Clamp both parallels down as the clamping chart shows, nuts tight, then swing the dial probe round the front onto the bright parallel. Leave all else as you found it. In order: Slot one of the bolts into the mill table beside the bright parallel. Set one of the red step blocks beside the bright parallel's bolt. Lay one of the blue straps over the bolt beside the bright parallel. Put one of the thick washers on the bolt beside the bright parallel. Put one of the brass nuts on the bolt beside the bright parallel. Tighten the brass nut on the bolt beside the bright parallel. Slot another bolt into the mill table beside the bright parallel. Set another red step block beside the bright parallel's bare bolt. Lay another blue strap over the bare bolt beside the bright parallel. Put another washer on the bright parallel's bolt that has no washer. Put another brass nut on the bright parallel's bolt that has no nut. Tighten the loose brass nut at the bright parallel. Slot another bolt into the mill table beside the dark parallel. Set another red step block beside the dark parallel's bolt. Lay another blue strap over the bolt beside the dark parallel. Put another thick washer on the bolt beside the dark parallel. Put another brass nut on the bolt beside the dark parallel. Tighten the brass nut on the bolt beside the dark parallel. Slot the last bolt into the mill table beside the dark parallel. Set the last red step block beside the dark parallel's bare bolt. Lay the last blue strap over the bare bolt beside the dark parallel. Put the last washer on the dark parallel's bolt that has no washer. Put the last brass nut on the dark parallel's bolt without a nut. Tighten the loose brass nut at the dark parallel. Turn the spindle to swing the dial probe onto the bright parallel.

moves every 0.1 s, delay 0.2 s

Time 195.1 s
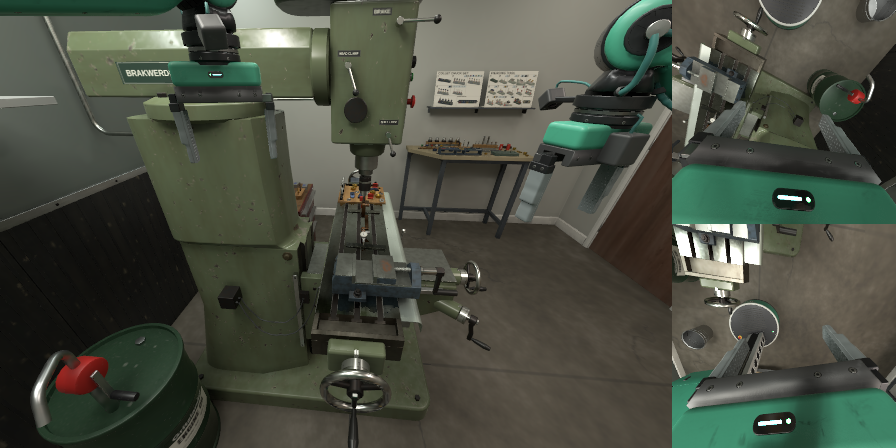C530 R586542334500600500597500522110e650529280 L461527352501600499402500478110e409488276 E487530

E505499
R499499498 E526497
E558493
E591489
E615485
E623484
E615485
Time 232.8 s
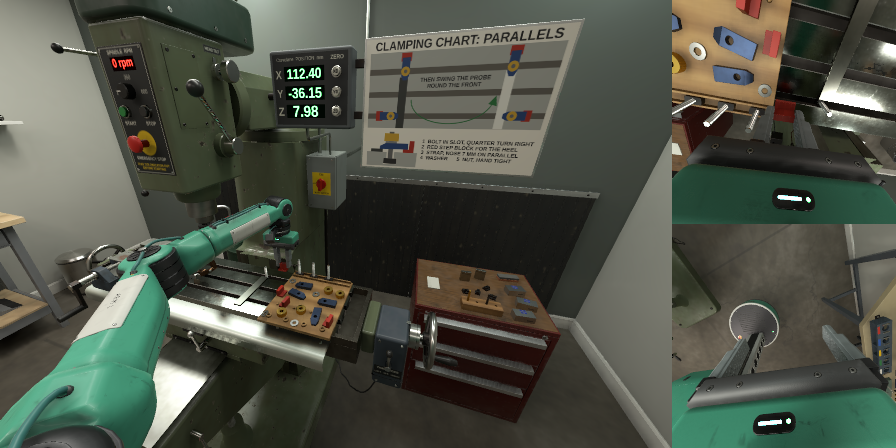C525 R636544243500600500585500447110e644531160 L451622440500600499404501530029e412573355 E532524

L478507521e525496511
L488514512
L495518505
L498515501
L500509499
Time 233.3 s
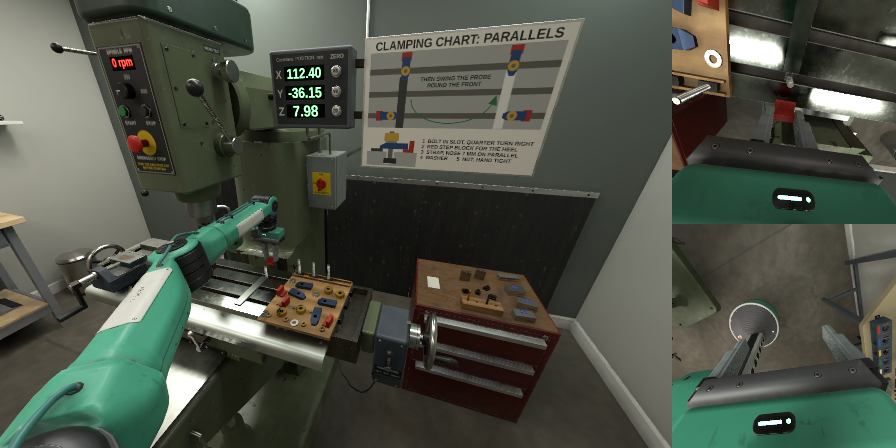C525 R636544243500600500585500447110e644531160 L440628451500600500405500531029e422572359 E532524

L501503498
hold
hold
hold
hold
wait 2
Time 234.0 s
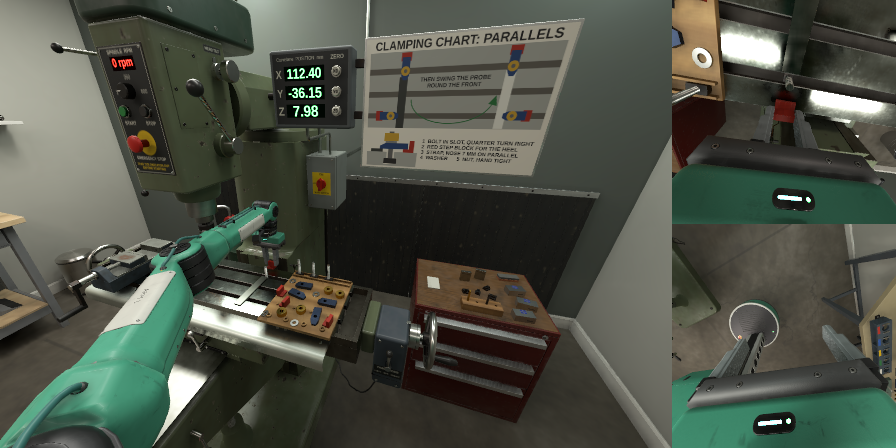C525 R636544243500600500585500447110e644531160 L440631451500600500405500531029e422574359 E532524

L501498498
hold
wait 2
L499503498
L499507498499501501500
L499507498
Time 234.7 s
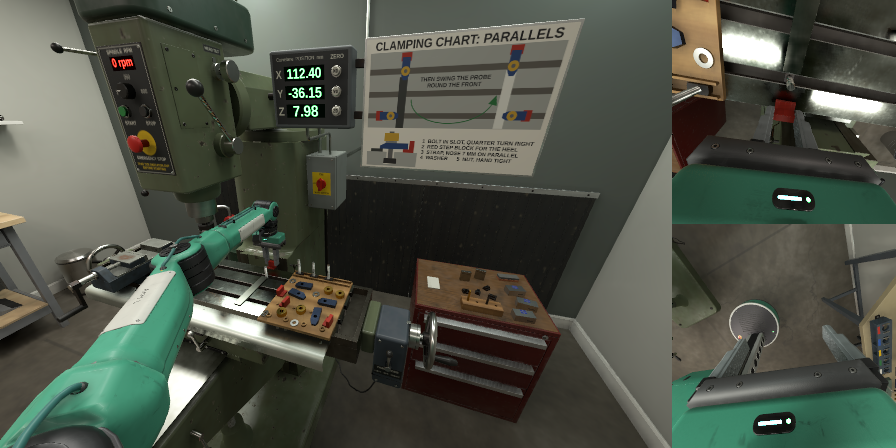C525 R636544243500600500585500447110e644531160 L441631451500600500405500531029e422574359 E532524

L500505498500500500500
L499502498
hold
hold
hold
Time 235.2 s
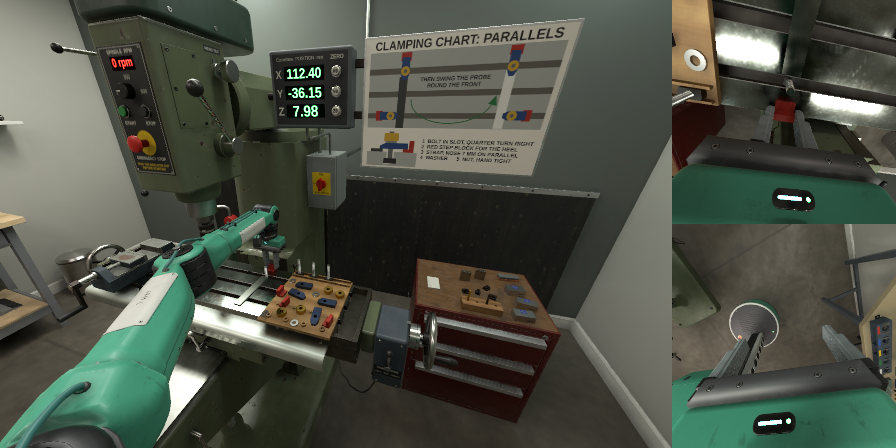C525 R636544243500600500585500447110e644531160 L440634450500600500405500532029e422575359 E532524

L500500499500500500510
hold
hold
hold
hold
hold
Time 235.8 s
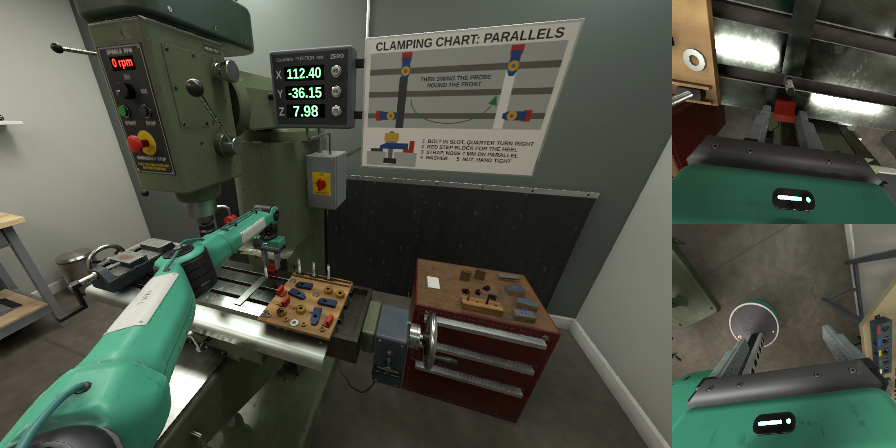C525 R636544243500600500585500447110e644531160 L440634451500600499405500532039e423575359 E532524

L499487498
L500476497
L503473494
L507478489500496500500
L515488479500484500500
L523497469500472500497e473502488
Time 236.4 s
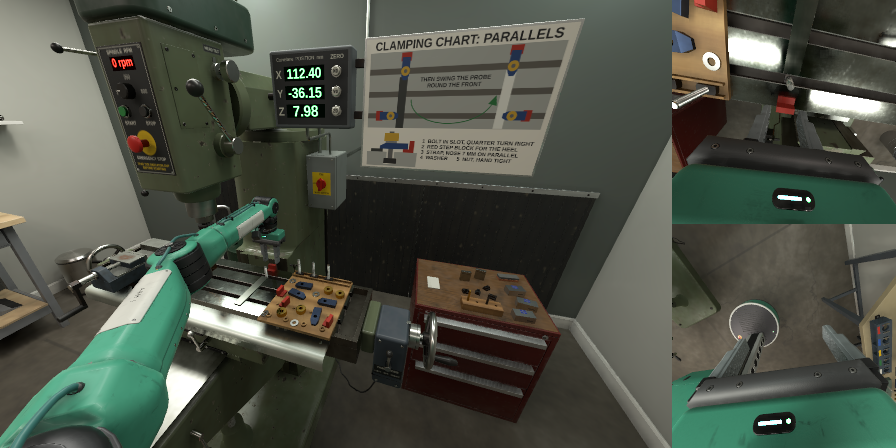C525 R636544243500600500585500447110e644531160 L441626449500600500405500531039e420573359 E532524

L529502461500463500500e473503487
L533502456500457499500e477503489
L535502453500454499500
L535503453500454499500
L532502458500459499500
